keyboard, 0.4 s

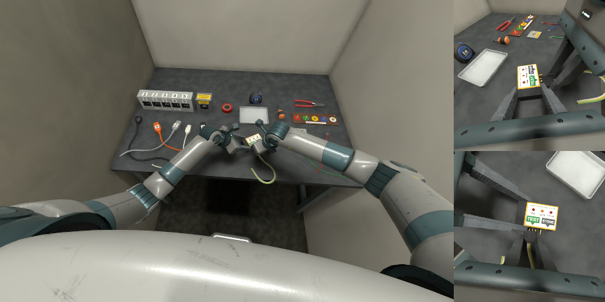R 152 770 452, -12 96 25, 90 0 44, 32. L 99 757 500, 63 71 32, 44 1 -90, 60. Camera 789, 0 86 52, 100 0 0

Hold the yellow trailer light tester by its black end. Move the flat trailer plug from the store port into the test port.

R> a4 r1 w12 i1 q1 j1 x17 L> x18
